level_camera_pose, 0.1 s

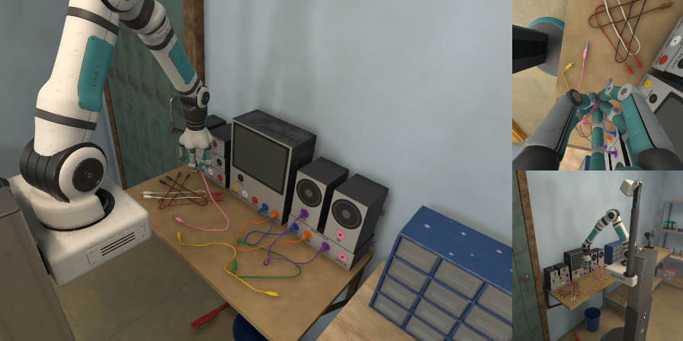R -157 617 940, 0 100 0, 98 0 20, 7, tips 0 -11 146, 18 -6 145, 6 8 146, -8 12 145, -14 -5 145. Base. Camera 853, 4 55 83, 100 -7 0
R461654485500600500598500520007t500500500i500500500m500500500r500500500l500500500 B500500500

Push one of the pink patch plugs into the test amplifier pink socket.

R462644486500600500600500498010t500520486i480508486m483477478r513477482l524510482
